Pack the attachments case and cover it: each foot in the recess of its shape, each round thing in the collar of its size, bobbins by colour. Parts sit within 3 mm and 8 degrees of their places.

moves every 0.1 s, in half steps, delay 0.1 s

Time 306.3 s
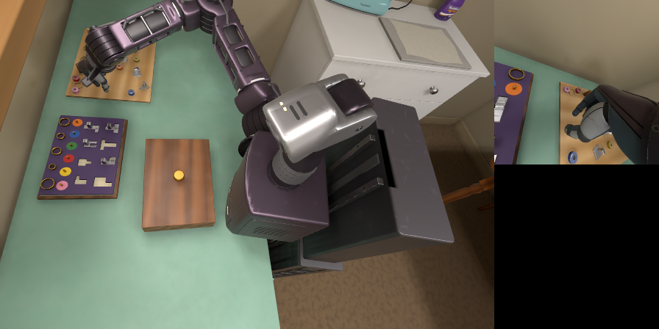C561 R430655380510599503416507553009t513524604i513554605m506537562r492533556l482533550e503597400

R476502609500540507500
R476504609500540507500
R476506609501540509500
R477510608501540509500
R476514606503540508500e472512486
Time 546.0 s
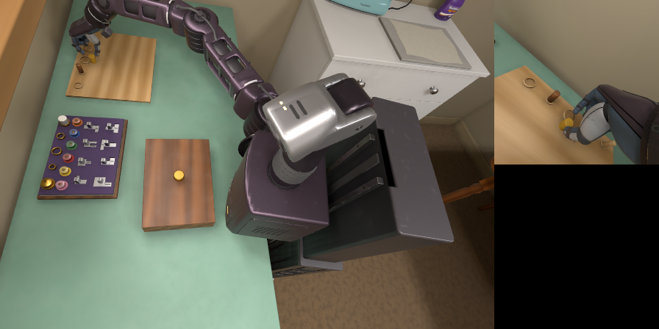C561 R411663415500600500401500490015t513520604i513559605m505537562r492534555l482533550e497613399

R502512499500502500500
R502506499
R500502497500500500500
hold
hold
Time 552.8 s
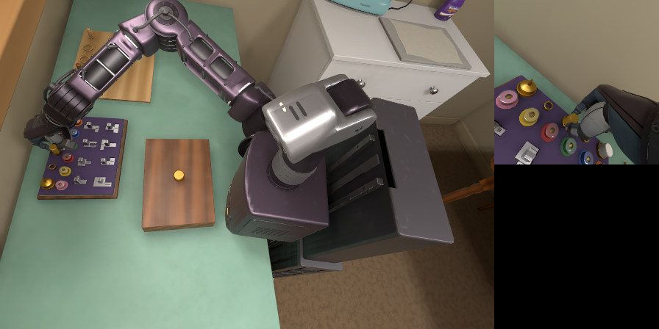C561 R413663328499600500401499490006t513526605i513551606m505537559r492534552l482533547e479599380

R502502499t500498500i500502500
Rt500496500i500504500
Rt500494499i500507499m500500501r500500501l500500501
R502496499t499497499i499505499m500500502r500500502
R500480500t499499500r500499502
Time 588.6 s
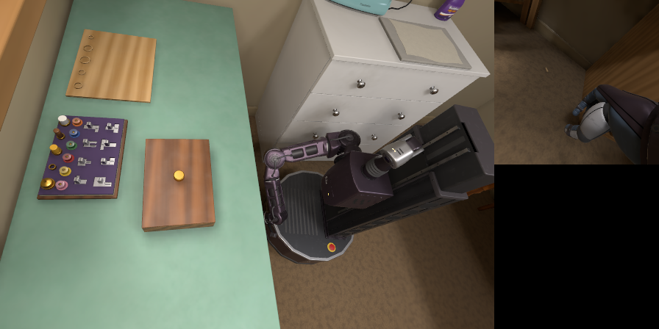C561 R575805321500600500400500508010t513523604i513556605m506537563r492534556l482533550e584725375

Re489492491
Re489494491
Re490494493
Re490496493
Re491496494
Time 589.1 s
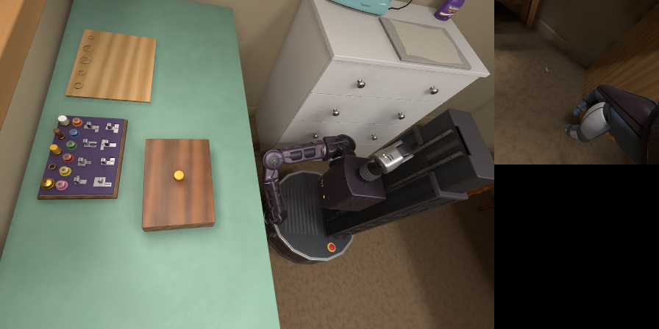C561 R575805321500600500400500508010t513523604i513556605m506537563r492534556l482533550e581724373

Re494498495
Re495496496
Re496498498
Re498500497
Re497502500
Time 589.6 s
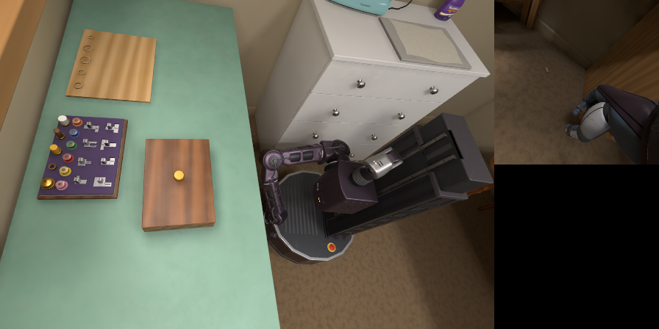C561 R575805321500600500400500508010t513523604i513556605m506537563r492534556l482533550e580723372

Re498504501
Re501502502
Re501502502
Re502506503
Re502506506
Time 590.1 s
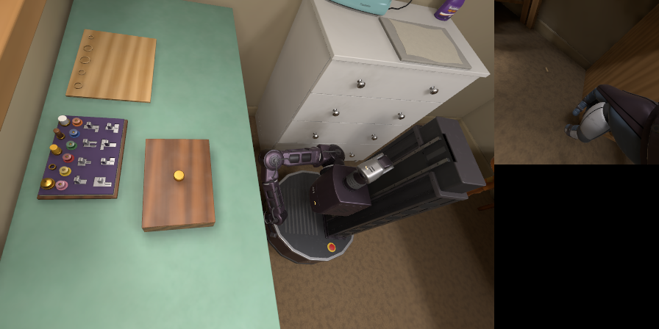C561 R575805321500600500400500508010t513523604i513556605m506537563r492534556l482533550e579724372

Re504506505
Re504506505
Re504508505
R500500500e504506505
R500502500e502506503
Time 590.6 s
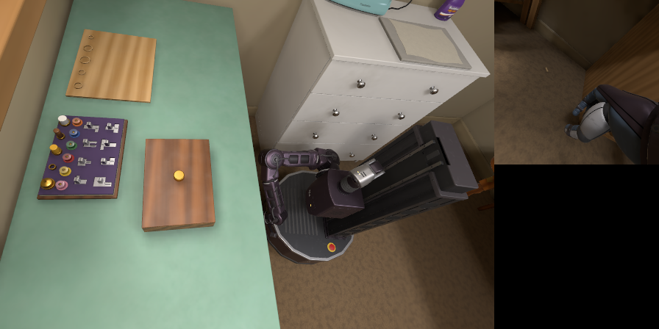C561 R575804321500600500400500508010t513523604i513556605m506537563r492534556l482533550e580725374

Re502504503
Re503504500
hold
hold
hold
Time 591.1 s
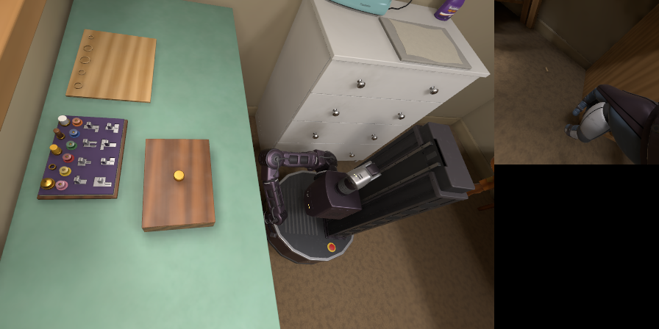C561 R575805321500600500400500508010t513523604i513556605m506537563r492534556l482533550e581726374

hold
B501501500
B505506500
B512513500
B519522500
B526530500
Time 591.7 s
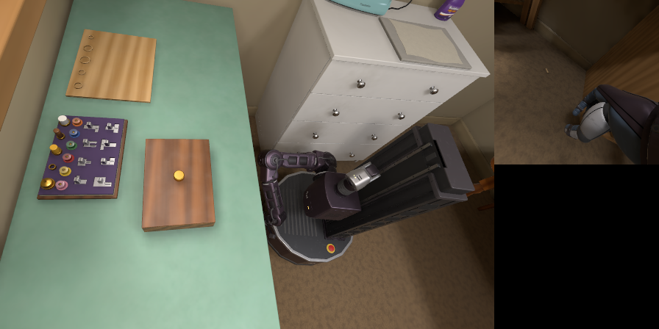C561 R573805318500600500400500508010t513523604i513556605m506537563r492534556l482533550e578726372

B532537500
B537543500
B541547500
B544550500
B545552500
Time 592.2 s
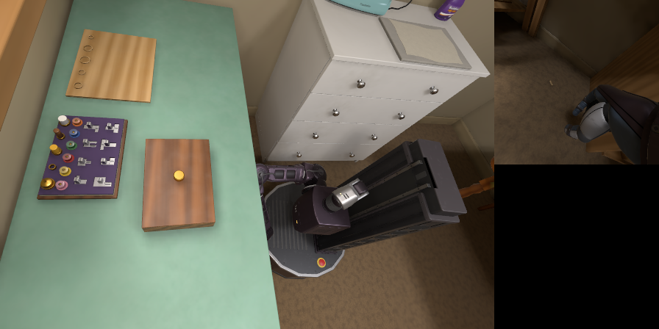C561 R555805298500600500400500508010t513523604i513556605m506537563r492534556l482533550e561726352

B545552500
B543549500
B541547500
B537542500
B532536500
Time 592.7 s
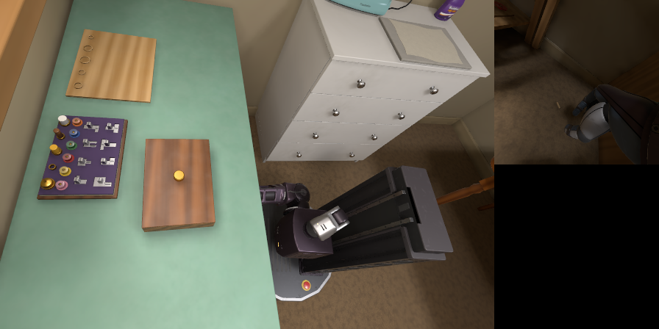C561 R531805272500600500400500508010t513523604i513556605m506537563r492534556l482533550e537726326

B526529500
B519522500
B512514500
hold
hold
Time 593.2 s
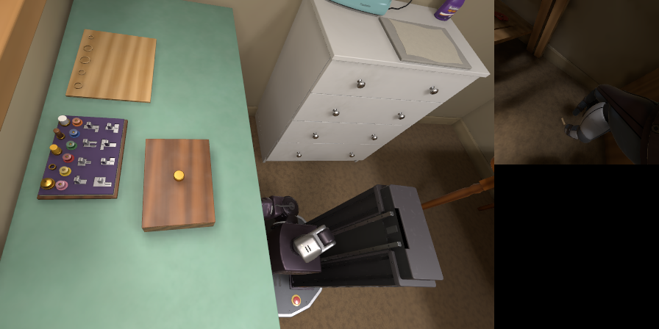C561 R519805258500600500400500508010t513523604i513556605m506537563r492534556l482533550e525726312

hold
hold
R498502501t500498500i500501500
R492514506503492500500t500488500i500512500e495516511
R482530513506484501500e491534521
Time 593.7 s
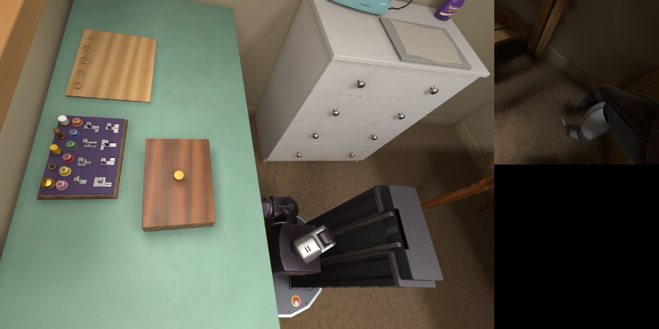C561 R519805258500600500400500508011t513523604i513556605m506537563r492534556l482533550e524726312

R471548521510474500500e487546537
R462560530510468500500e489544540
R454572536511464502500e492548543
R450574536512462503500e494548546
R448574538512462503500e494562554
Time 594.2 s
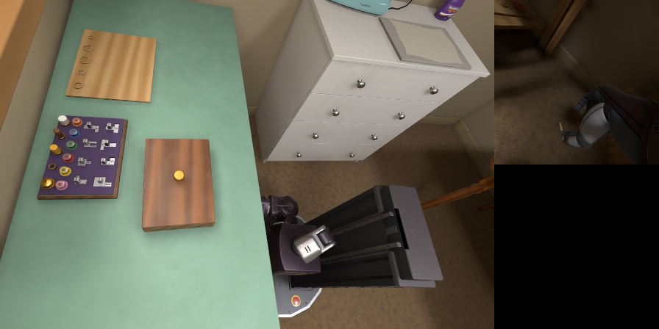C561 R511817264499600507401500486028t513512604i513567605m505537563r492534556l482533550e522736320

R449574539512462503500e501576563
R451576541511462505500e508586566
R453576537512460506500e516588563
R456574535510460507500e520582552
R459570532510462507500e519562536
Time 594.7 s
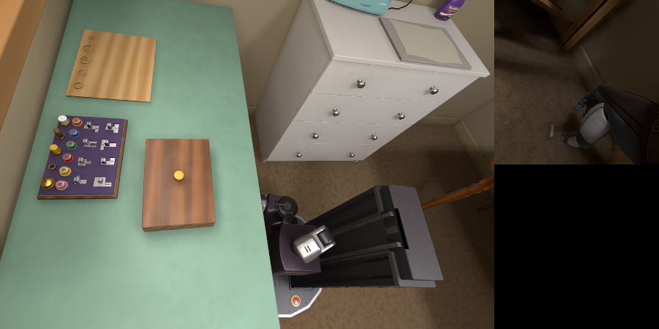C561 R498836274492598517411501454028t513512604i513568605m505537563r492534556l482533550e523754334

R465570530510462510500e515546517
R470570524510462510500e514546509
R479562518507464510500e517548510
R485554513506468508500e516544505
R492540506505474506500
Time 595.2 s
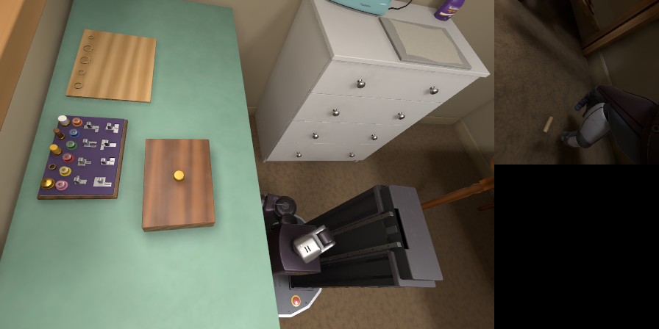C561 R489854281479595521431500428028t513512604i512568605m505537563r492534556l482533550e527768339

R497528502504482505500
R500514500502490503500
hold
hold
hold
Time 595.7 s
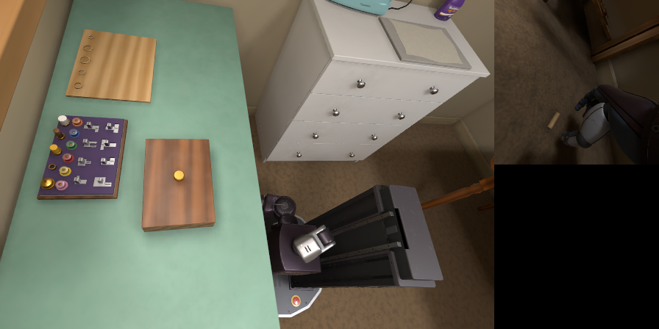C561 R488860282472594520442500418028t513512604i512568605m505537563r492534556l482533550e529772338

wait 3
R500512500
R500526500
R502536499
R502538499
R499528498e516534495
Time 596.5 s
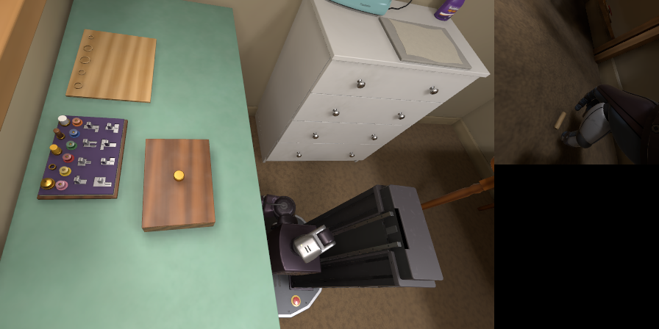C561 R488865282473594520442500419028t513512604i512568605m505537563r492534556l482533550e530776337

R499518498
R500510500
R500508500
hold
hold
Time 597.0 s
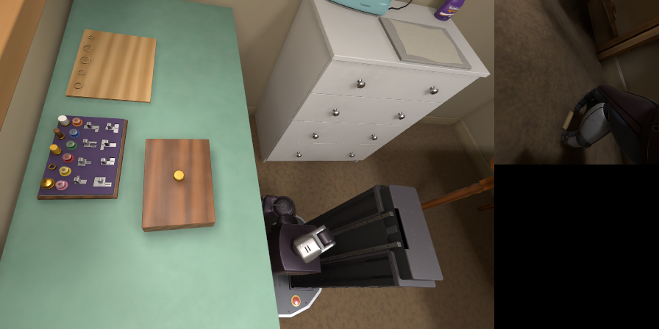C561 R488870281473594520442500419028t513512604i512568605m505537563r492534556l482533550e533781336

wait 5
R500504500500500503500
R500508500498500504500
R501510502
R501508502498500501500
hold
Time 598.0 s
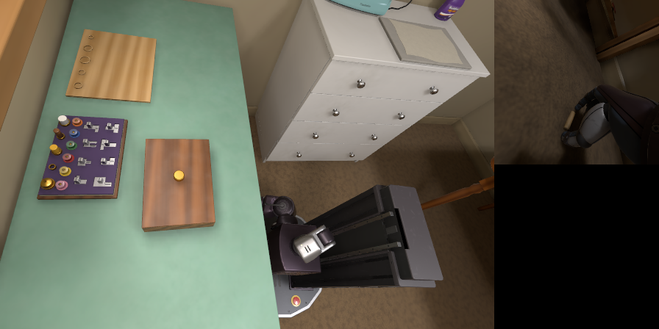C561 R488871281471594519442499419028t513512604i512568605m505537563r492534556l482533550e534783336

hold
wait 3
Rt500506500i500495500
hold
Ri500495500
Rt500505500i500495500
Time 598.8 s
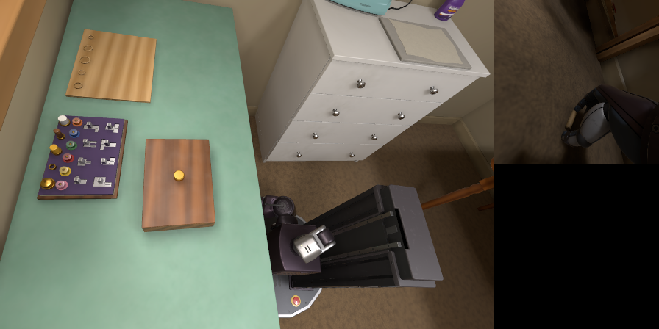C561 R488871282471594519442498419024t512513604i513563605m505537563r492534556l482533550e535784336

Rt500505500i500495500
Ri500495500
Rt500505500i500495500
Rt500502500i500498500
Rt501506499i501495499m500500498r500500498l500500499
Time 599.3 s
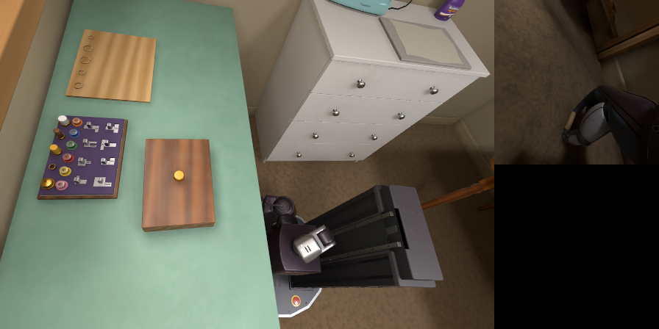C561 R488871282471594519442498419021t512514605i512558606m505537563r492534556l482533550e535784336

Rm500500497l500500498
Rt501508499i501494499r500500497
Rm500500497l500500498
Ri500495499r500500498l500500498
Rm500500497r500501498
hold
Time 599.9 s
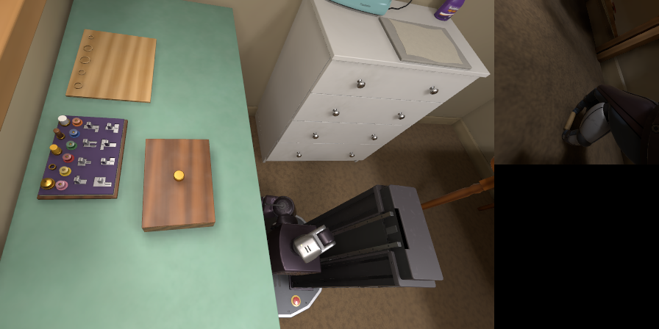C561 R488871282471594519442498419020t512514605i513557606m506537558r492534552l482533547e535784336

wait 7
R499500498
R499496498
R499492498
R498488501t501507499l500501499
R500480500
R500474500t500506499
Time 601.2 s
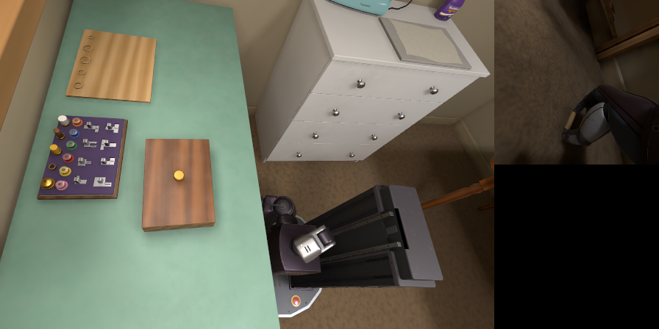C561 R488870281471594519442498419020t513515605i512558606m506537557r492535551l482533546e534783337

R500466500
R500460500
R500466500
R500480503
R501494502
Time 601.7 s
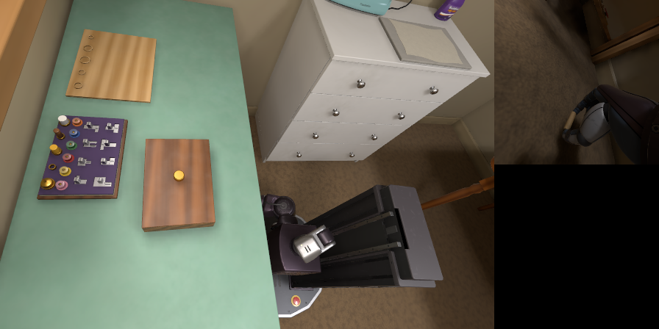C561 R488862281471594518442498419020t512515604i512558606m506537557r492535551l482534546e532777340

hold
hold
R499514498
R499526498
R502534499
